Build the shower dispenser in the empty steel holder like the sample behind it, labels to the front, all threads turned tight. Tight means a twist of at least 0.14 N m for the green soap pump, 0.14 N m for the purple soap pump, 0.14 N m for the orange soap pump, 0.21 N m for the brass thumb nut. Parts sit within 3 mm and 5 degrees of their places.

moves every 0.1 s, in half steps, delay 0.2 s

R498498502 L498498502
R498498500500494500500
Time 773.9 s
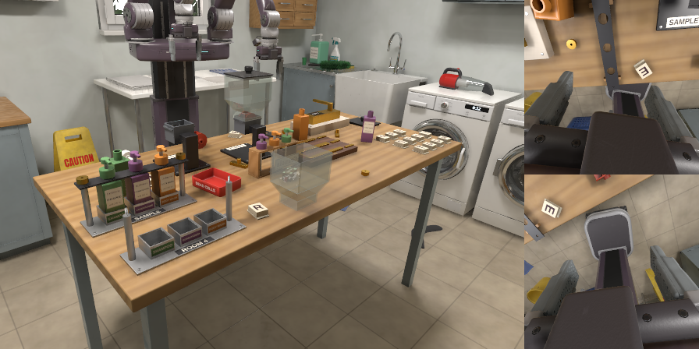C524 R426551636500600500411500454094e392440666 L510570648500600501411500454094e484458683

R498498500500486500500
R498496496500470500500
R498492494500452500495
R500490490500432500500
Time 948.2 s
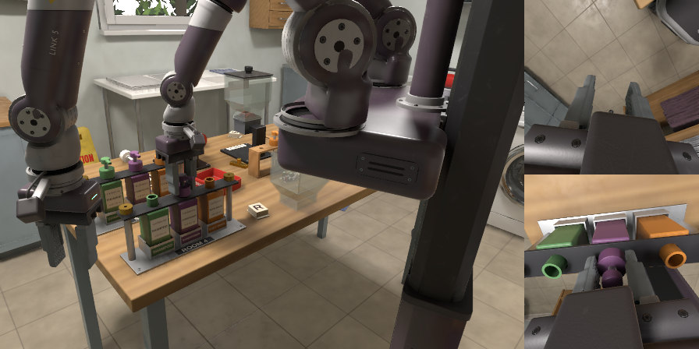C524 R458600444499600500575500566035e498485450 L431595367500600500600500494041e461474371

R504500500500536500500
R504500500500524498500
R504500500500516498500
hold
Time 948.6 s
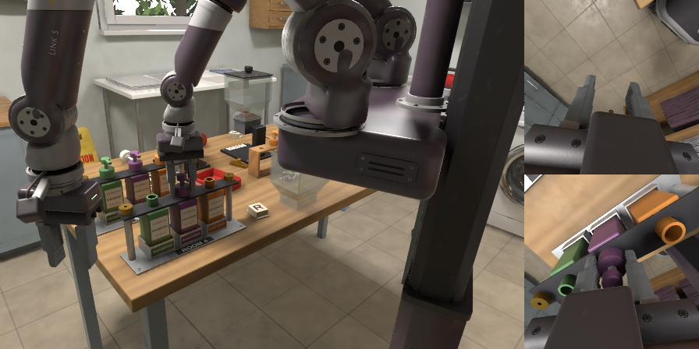C524 R458600444499600500594501534035e498485450 L431595367500600500600500494041e461474371

R504500502500504500500
hold
hold
R504500502500502500515
hold
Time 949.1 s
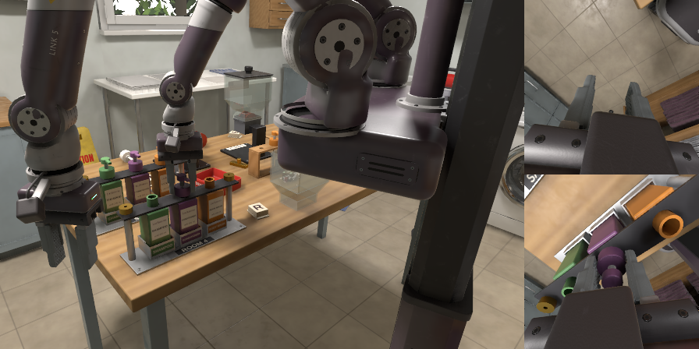C524 R458600443500600500597500525035e497485450 L431595367500600500600500494041e461474371

hold
hold
hold
hold
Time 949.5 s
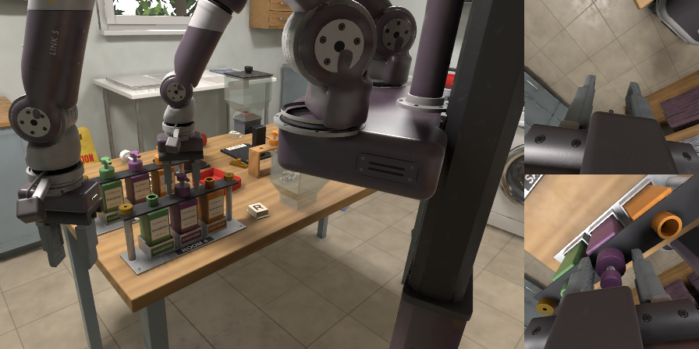C524 R458600444500600500597500524050e497485450 L431595367500600500600500494041e461474371

R502488500
R502474502
R502450502
R506432508500498500500
R520424534500492500500
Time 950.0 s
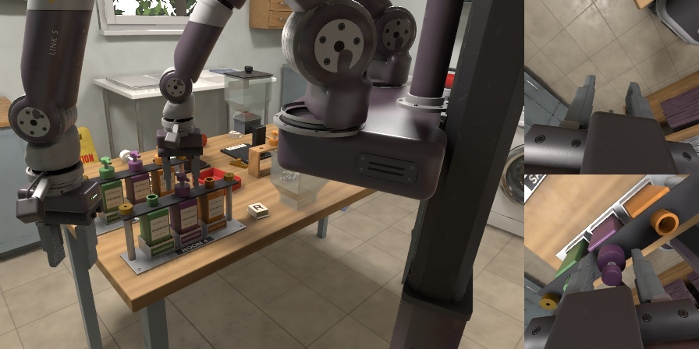C524 R458597444500600500597500524050e498483450 L431595367500600500600500494041e461474371

R534426566500484500503
R547440592500480500500
R555456608500476500500
R559472614502476498500
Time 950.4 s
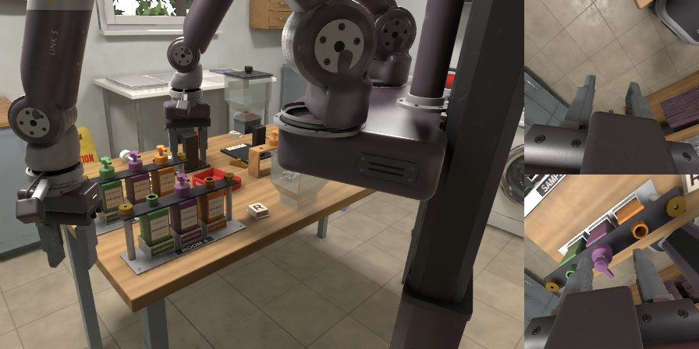C524 R462582452499600500595501532053e504471455 L431595367500600501600500494041e461474371

R559476616502474498504
R559480614502474498500
R559482614502474500500
R559484616502474500500
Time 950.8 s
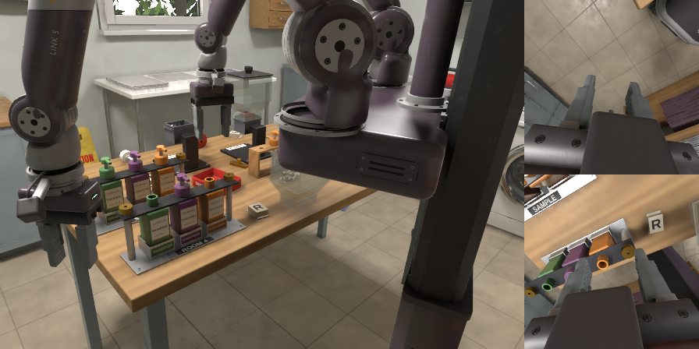C524 R474576475500600499588501548057e512462468 L431595367500600500600500494041e461474371

R559484616502474500505
R559484616502474498500
R561482618502474498500
R561482616502474498500
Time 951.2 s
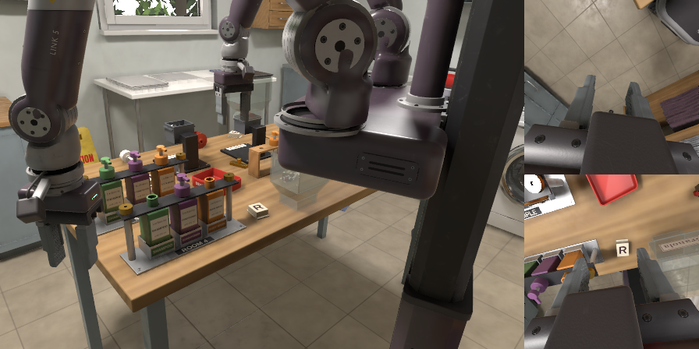C524 R485572499499600499577501563062e520457481 L431595367500600500600500495041e461474371

R559482616502474500504
R559484618502474500500
R559488616502474500500
R561490618502474498500
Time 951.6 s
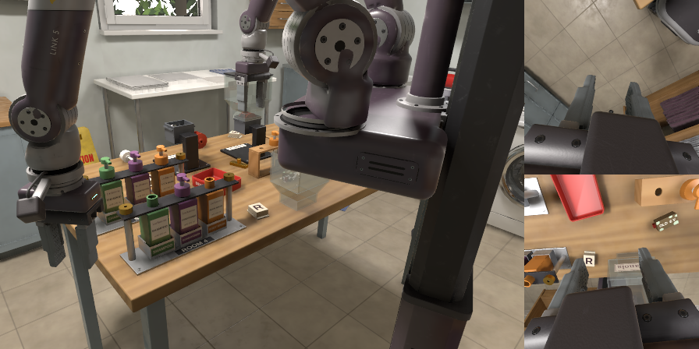C524 R497569522499600499564501576066e528456493 L431595367500600500600500494041e461474371

R559498616502474498504
R557516612502476500500
R553538602502478500500
R534572566504484500500
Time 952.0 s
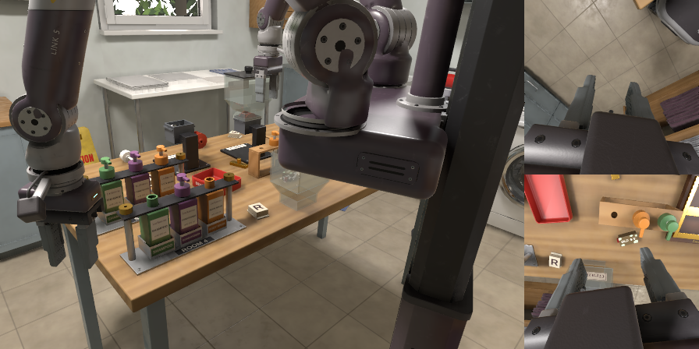C524 R509568546500600499549501587070e535459505 L431595367500600500600500494041e461474371

R516600528
R506600506
R502584500
R502558498502500500500
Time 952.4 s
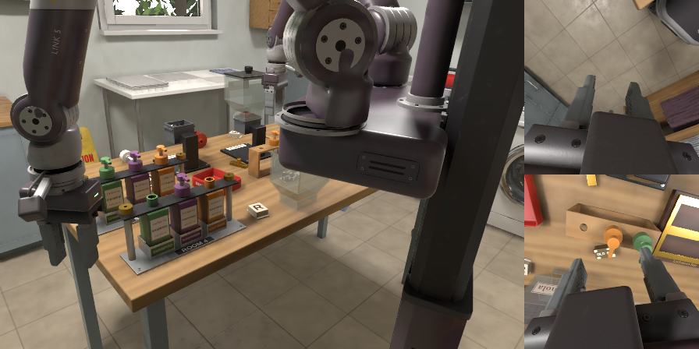C524 R515584557500600499541501591070e536471517 L432595367500600500600500494041e461474371

R502536498
R502516500
hold
hold
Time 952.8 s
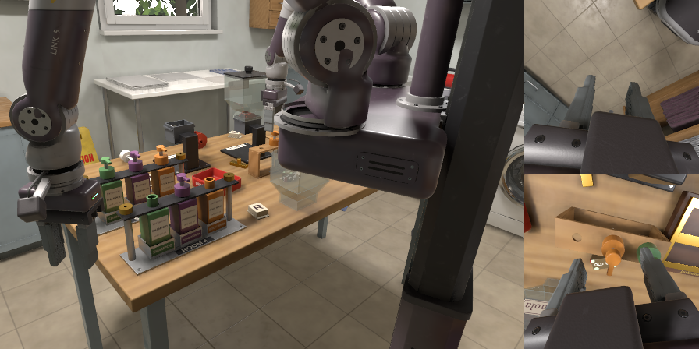C524 R515595557500600500541500591070e534480521 L431595367500600500600500494041e461474371

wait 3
R502498498
hold
hold
R502500498
hold
R502500498500500500497
R502502500
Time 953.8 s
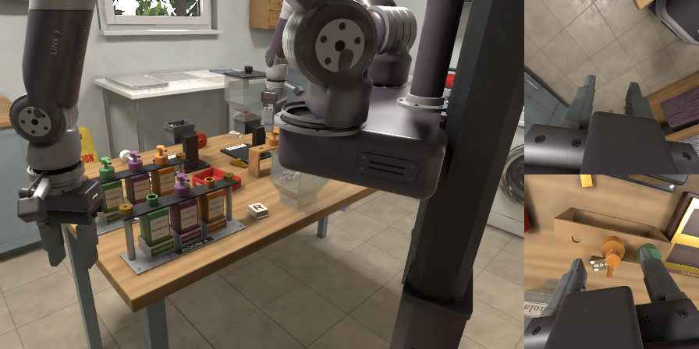C524 R515595557500600500541500591070e534481522 L431595367500600500600500494041e461474371

R504506500500502500500
R506510500
R506510498500502500482
R506510498
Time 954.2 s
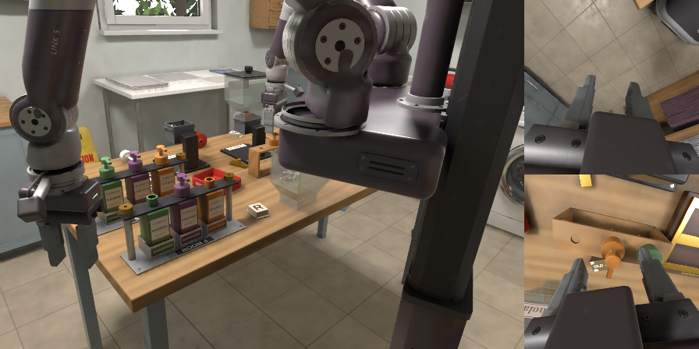C524 R515596557500600500542500591067e534481522 L431595367500600500600500494041e461474371

R504510500
R502510500
R502510498
R502510498
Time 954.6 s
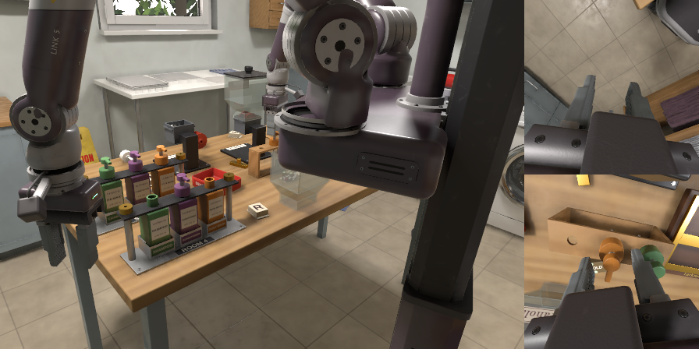C524 R516599557500600500542500591049e534483523 L431595367500600500600500494041e461474371

R502510498
R500510500
R500510500
R502510498
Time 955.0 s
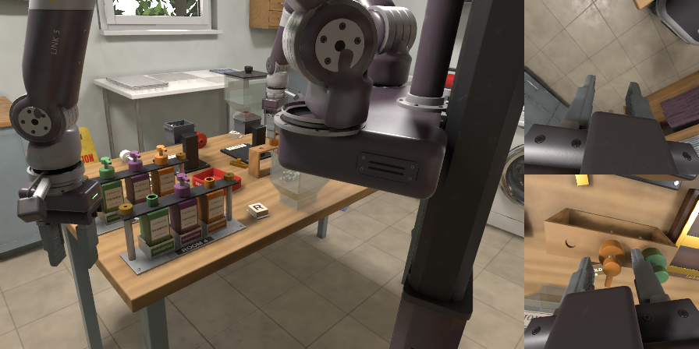C524 R516601557500600500542500591049e533485523 L431595367500600500600500494041e461474371

R502510498
R502510500
R502510500
R502510498
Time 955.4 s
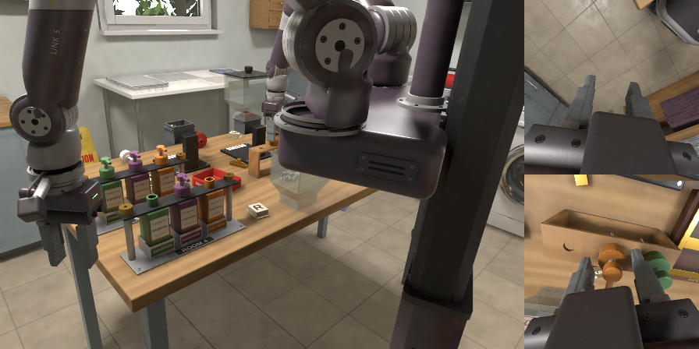C524 R516604557500600500542500591049e533487524 L431595367500600500600500494041e461474371

R502510498
R502510500
R502508500
hold
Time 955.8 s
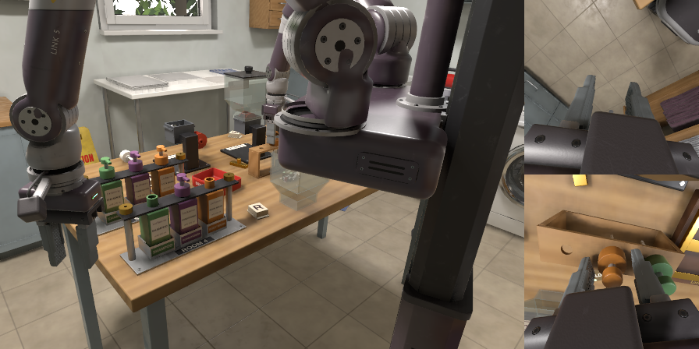C524 R516606557500600500542500591049e533489524 L431595367500600500600500494041e461474371

hold
R502500498500500500481
hold
hold
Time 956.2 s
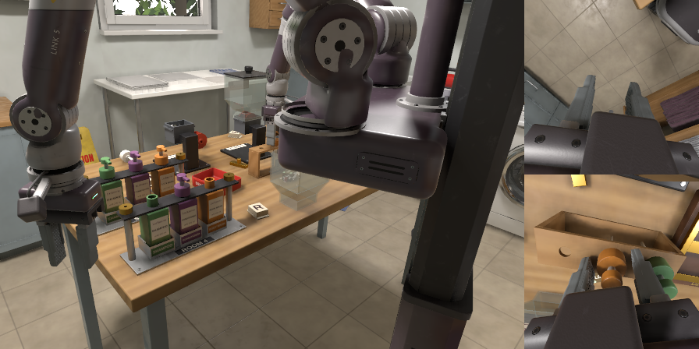C524 R516607557500600500542500591049e533490525 L431595367500600500600500494041e461474371

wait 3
R500488498
R500474498
R502452500
R502432500
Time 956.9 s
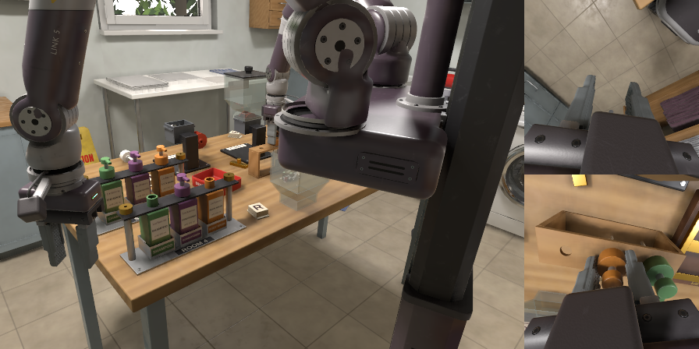C524 R516606557500600500542500591035e533490525 L431595367500600500600500494041e461474371

R502406498
R502388496
R500376494
R494374484
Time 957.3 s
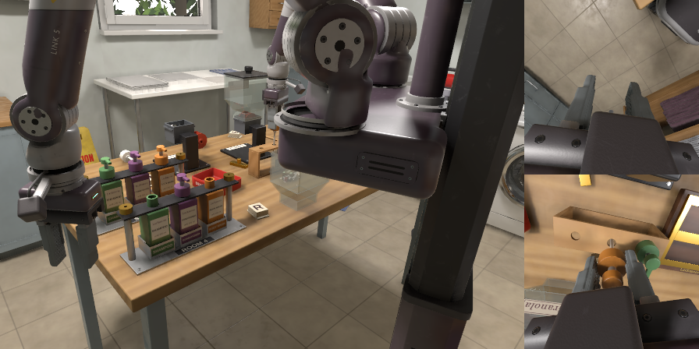C524 R516591557500600501542500591035e535479521 L431595367500600500600500494041e461474371

R480396450
R465424414
R453448388498502500500
R449466378
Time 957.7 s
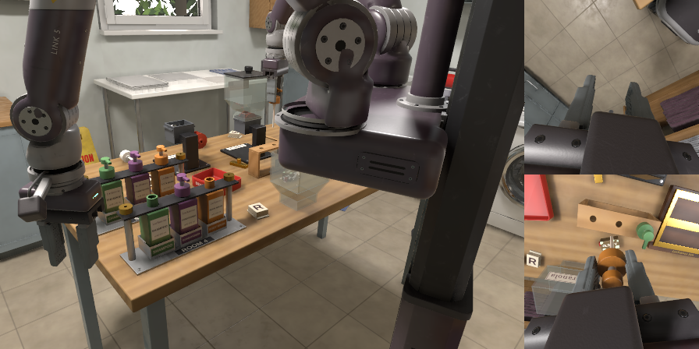C524 R513568550500600501542499591035e538462511 L432595367500600500600500495041e461474371

R449478376
R451482378
R451484378
R451486378
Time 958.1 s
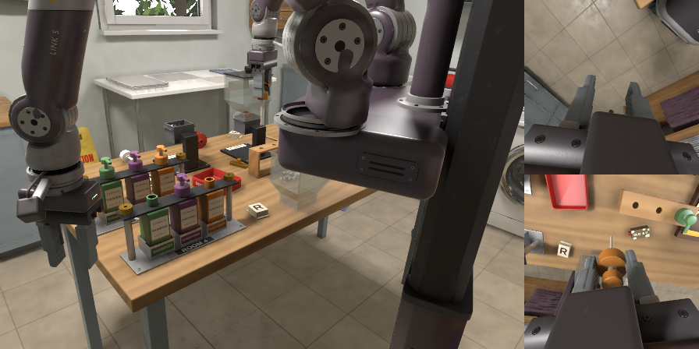C524 R502561526500600501543499590035e535452495 L431595367500600500600500494041e461474371

R449486376
R449486376
R449486374
R451488376498502500500
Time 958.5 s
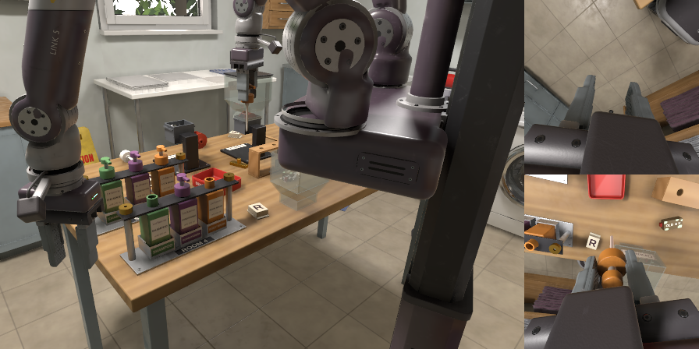C524 R491558501500600501543499590035e532448481 L431595367500600500600500494041e461474371

R449492378
R449498378
R451510378
R455526390
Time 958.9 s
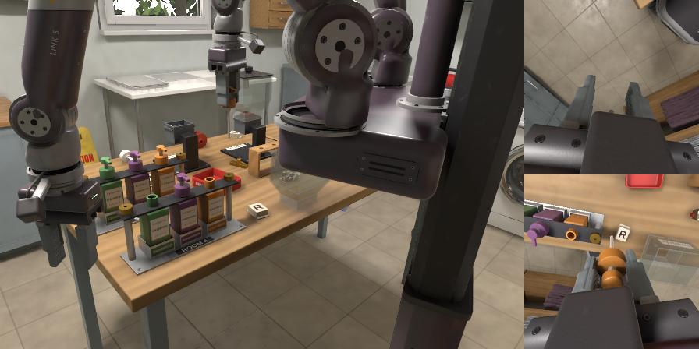C524 R480556476501600502544498590035e528448469 L431595367500600500600500494041e461474371

R470548424
R486564460
R496558486
R502538498
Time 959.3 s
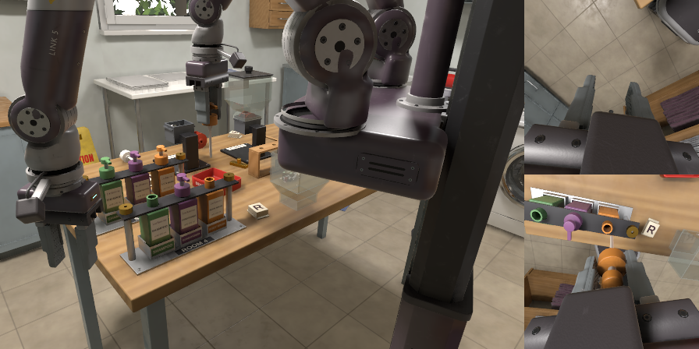C524 R472562458501600501544498590035e519453459 L431595367500600500600500494041e461474371

R504518500
hold
hold
hold
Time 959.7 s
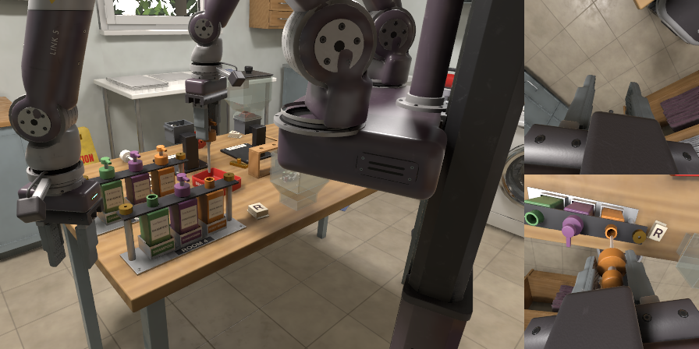C524 R472571456500600500544500590035e515458458 L431595367500600500600500494041e461474371

hold
R502498502
R502498504
hold
R504498502
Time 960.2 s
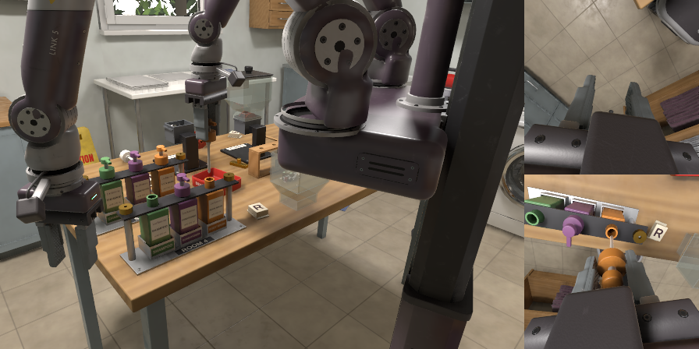C524 R472571456500600500544500590035e515458458 L431595367500600500600500495041e461474371

hold
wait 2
R502508500500496500500
R504520500500494500500
R504538500500494500500
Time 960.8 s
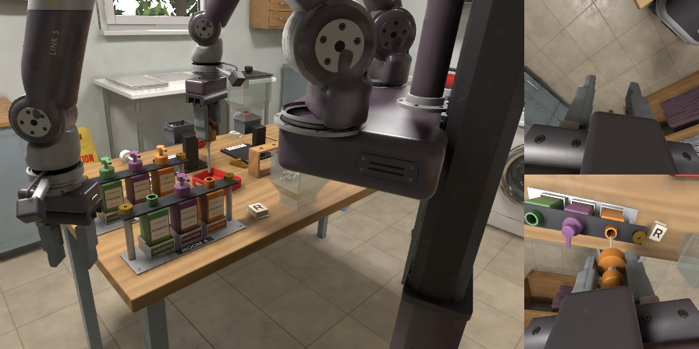C524 R472571456500600500544500590035e515458458 L431595367500600500600500494041e461474371

R504552500
R502558500
R502558500
R504558502
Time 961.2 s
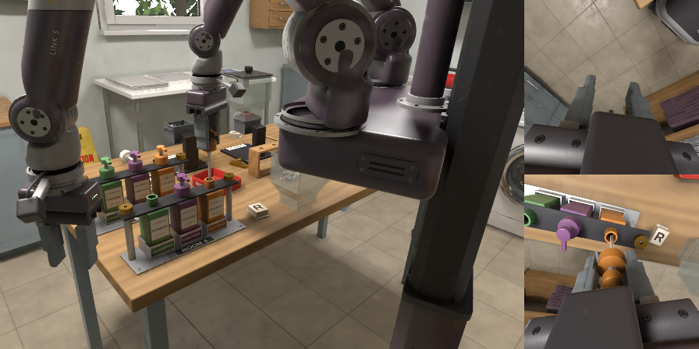C524 R472577456501600500541499591035e511463458 L431595367500600500600500494041e461474371

R504556502
R502544502
R502528500
R504512500
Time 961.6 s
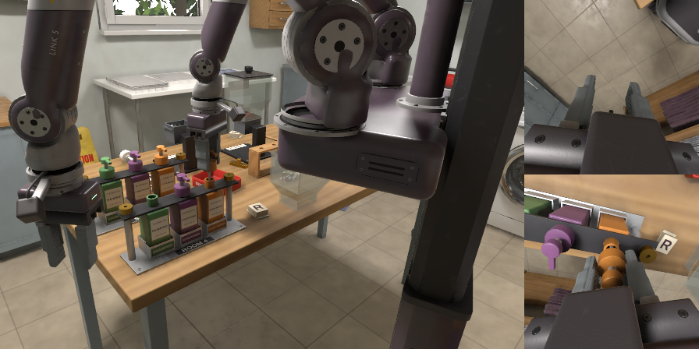C524 R472591456501600500541499591035e505472458 L431595367500600500600500494041e461474371

hold
hold
hold
R502502500
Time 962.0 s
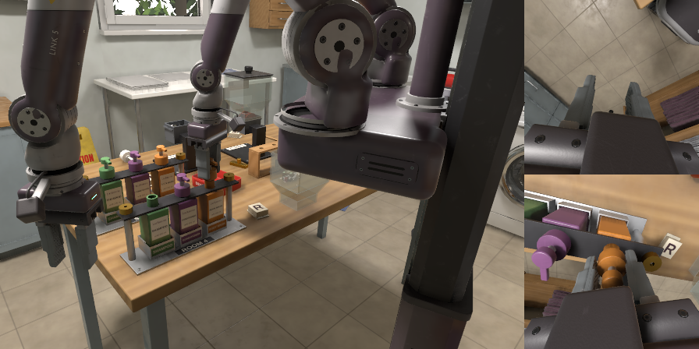C524 R472595456500600500541500591035e503475458 L431595367500600500600500494041e461474371

R502506500
R502510500
R502510500
R502510500
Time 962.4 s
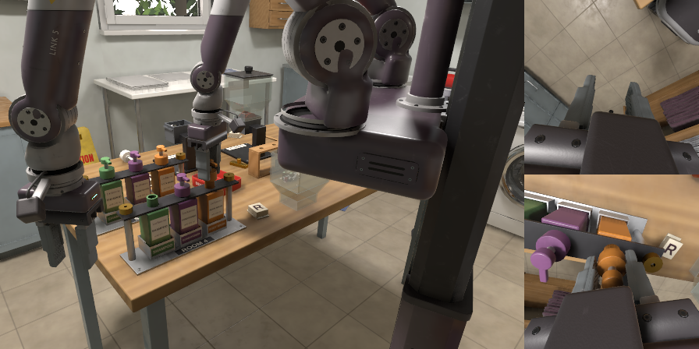C524 R472595456500600500541500591035e503476457 L431595367500600500600500494041e461474371

R504510500
R504510500
hold
R502498500
